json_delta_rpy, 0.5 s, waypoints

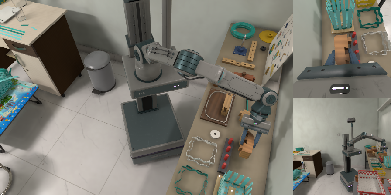R 639 321 129, 48 -36 -80, -61 -79 -1, 39. Base. Camera 1016 -167 1104, -61 9 -79, 22 97 -6

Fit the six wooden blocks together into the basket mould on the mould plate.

{"arm": {"position": {"x": -125.5, "y": 22.9, "z": 13.1}, "rotation": {"roll": -0.4, "pitch": 0.6, "yaw": 33.3}, "grip": 0.27}, "base": {"forward": -0.1, "left": 0.0, "turn_left": 0.0}}
